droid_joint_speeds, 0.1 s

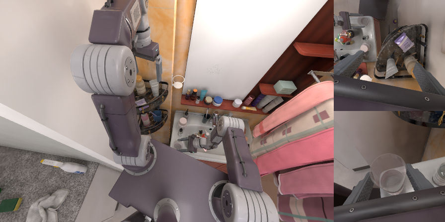R joints -14 95 88 91 48 -5, 298 71 900, -20 71 -67, 96 28 0, 70. L joints 20 8 81 0 92 -20, 362 300 1445, 0 0 -100, 0 100 0, 110. Torso joints 920. Camera 5 31 1819, 49 23 -84, 43 -90 0

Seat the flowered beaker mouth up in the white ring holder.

[0.00, -0.22, 0.34, 0.20, 0.01, -0.16, 0.40, 0.00, -0.01, 0.01, 0.00, -0.01, 0.00, 0.00, 0.001]
